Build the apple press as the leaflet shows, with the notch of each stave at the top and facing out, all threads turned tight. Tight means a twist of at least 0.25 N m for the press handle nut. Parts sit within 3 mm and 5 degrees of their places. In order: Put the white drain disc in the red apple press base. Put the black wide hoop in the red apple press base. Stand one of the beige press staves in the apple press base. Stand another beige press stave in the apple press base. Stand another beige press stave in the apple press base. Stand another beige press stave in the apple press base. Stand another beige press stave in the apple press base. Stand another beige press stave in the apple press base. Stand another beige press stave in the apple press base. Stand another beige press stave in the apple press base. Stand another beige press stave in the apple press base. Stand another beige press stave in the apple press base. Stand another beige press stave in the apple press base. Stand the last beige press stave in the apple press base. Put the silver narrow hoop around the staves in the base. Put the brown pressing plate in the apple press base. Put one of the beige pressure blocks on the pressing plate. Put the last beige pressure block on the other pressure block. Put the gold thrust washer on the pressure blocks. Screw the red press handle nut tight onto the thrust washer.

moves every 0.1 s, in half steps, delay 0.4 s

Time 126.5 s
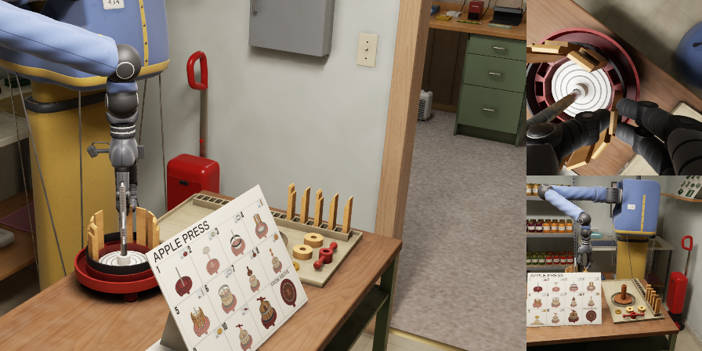C521 R422685677502600493490508599003t500486676i515512677m485511678e328557648

Rt500498500i500502500m500502500
Rt500497500i500504500m500504500
R499500502
hold
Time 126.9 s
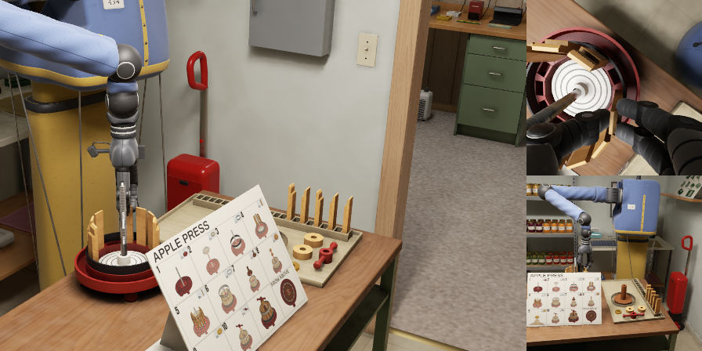C521 R422685677502600493490508599004t500485676i515512677m485512678e328557648

Rt500499500i500502501m500502500
Rm500502500
Rt500499500i500502500
R501490504i500501500
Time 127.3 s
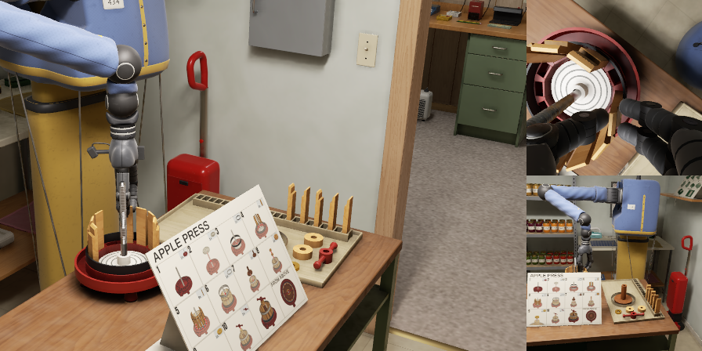C521 R422686677502600493490508599010t500482676i515515677m485515677e328558648

R501464504
R506438508500496500500e491472503
R537440527500488500500e532468498
R574460548501482503500e583476492
R598486565501476503500e623488493
R608498568501472503500e630494497
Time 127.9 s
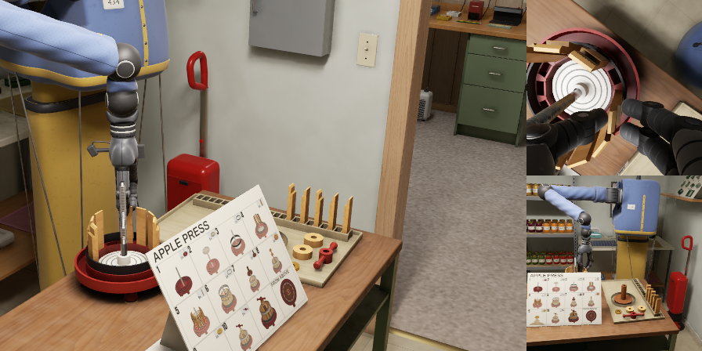C521 R422683677502600493490508599014t500481676i515517678m485517678e327557648

R607504570502470501500e628498503
R605508571502470501500e622504507
R605504571503468499500e623502516
R605506571502468501500e620506519
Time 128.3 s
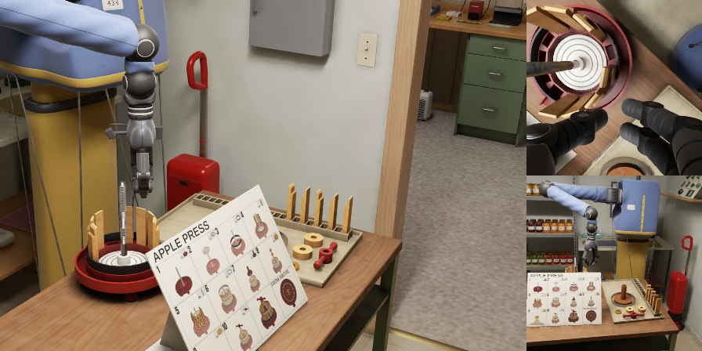C521 R435675685503600493478507597014t500481676i515518678m485517678e343551647

R605506569502466501500e621506528
R607506570502466501500e619506534
R607506572502466501500e616510539
R607502570502466501500e609508541
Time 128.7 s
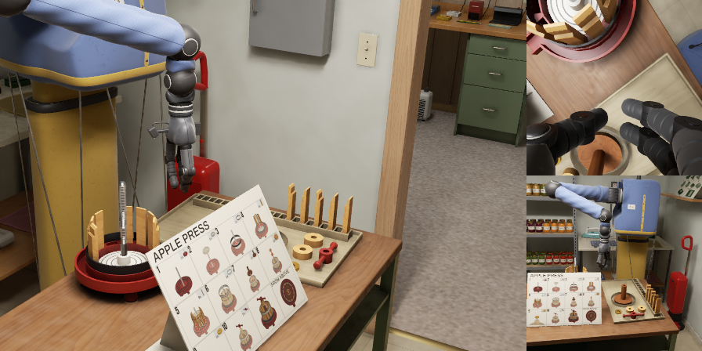C521 R457677699503600495457505590014t500481676i515518678m485517678e371550649

R605506571502468501500e607508547
R605506569502468501500e605506552
R605506571502468501500e603508558
R605504569500470500500e601508564
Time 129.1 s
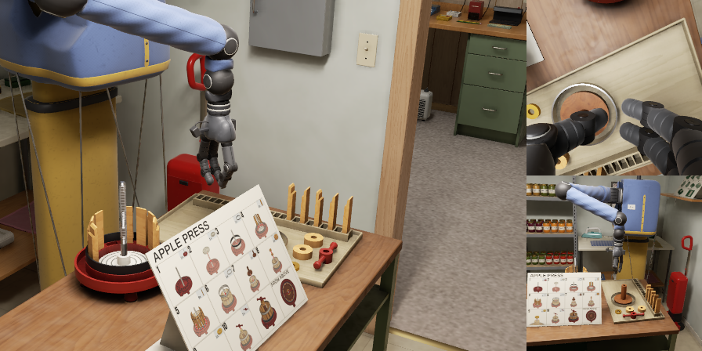C521 R480678713502600497436503577014t500481676i515518678m485517678e398550657

R607506572500472500500e601510570
R603508569500474500500e593512569
R583520555500480500500e573520558
R557532538501486498500e552526545
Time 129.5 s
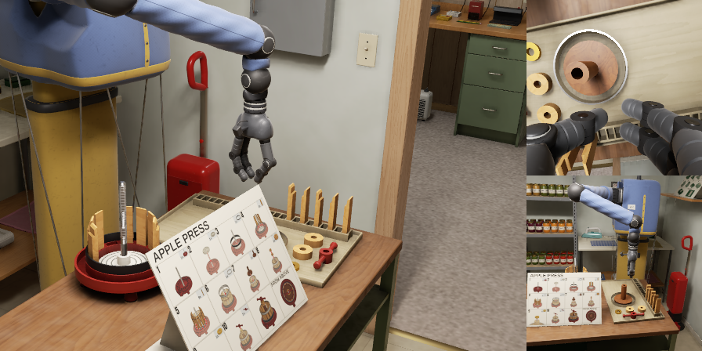C521 R502680727500600499420501560014t500481676i515518678m485517678e422551669

R527524520501492498500e526520523
R506506506e505510504
hold
hold
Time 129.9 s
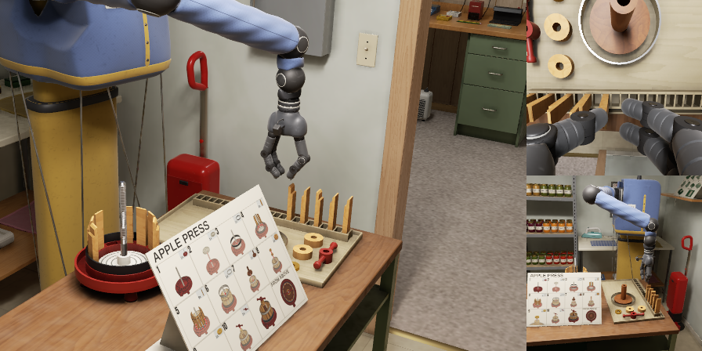C521 R523683740499600500410499544014t500481676i515518678m485517678e442553684

hold
hold
R503514505498500499500
R503530505
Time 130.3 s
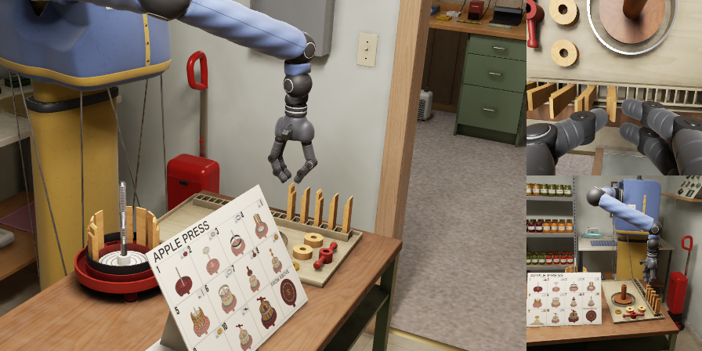C521 R526686743499600500409499541014t500481676i515518678m485517678e445555686

R501534504
R499526502
R497516501
R499508502
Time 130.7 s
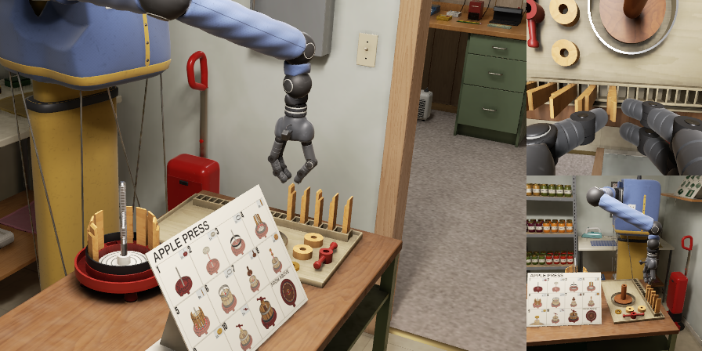C521 R526687743500600500409500541014t500481676i515518678m485517678e445556687

hold
hold
R499498504
hold
